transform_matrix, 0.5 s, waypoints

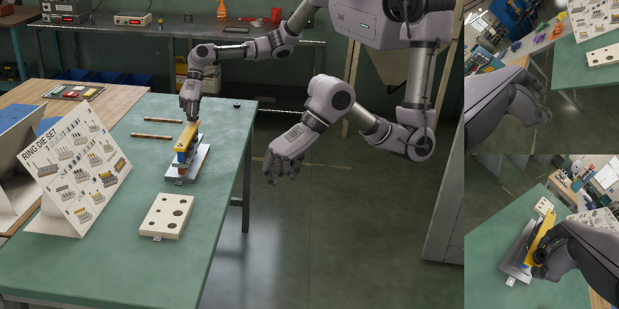R 440 -435 155, 1 -2 -100, 52 85 -2, 39, tips 15 20 124, 23 74 125, 5 74 125, -11 40 66, -27 38 59. L 438 310 313, 0 0 -100, -100 0 0, 36, tips 15 -21 124, 23 -72 125, 5 -72 126, -11 -40 66, -27 -37 59. Base. Camera 873 1113 869, -31 -82 -48, -94 35 2
right matrix: -0.852 0.524 0.009 0.440 0.523 0.852 -0.024 -0.435 -0.021 -0.016 -1.000 0.155; gripper: 0.039; thumb: 0.015 0.020 0.124; index: 0.023 0.074 0.125; middle: 0.005 0.074 0.125; ring: -0.011 0.040 0.066; little: -0.027 0.038 0.059
left matrix: 0.002 -1.000 -0.004 0.438 -1.000 -0.002 0.003 0.310 -0.003 0.004 -1.000 0.313; gripper: 0.036; thumb: 0.015 -0.021 0.124; index: 0.023 -0.072 0.125; middle: 0.005 -0.072 0.126; ring: -0.011 -0.040 0.066; little: -0.027 -0.037 0.059
base: 0.000 0.000 0.000

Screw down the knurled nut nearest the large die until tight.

right matrix: -0.909 -0.416 -0.002 0.441 -0.416 0.909 -0.010 -0.435 0.006 -0.008 -1.000 0.157; thumb: 0.015 0.019 0.124; ring: -0.012 0.040 0.066
left matrix: 0.002 -1.000 -0.004 0.439 -1.000 -0.002 0.002 0.311 -0.002 0.004 -1.000 0.314
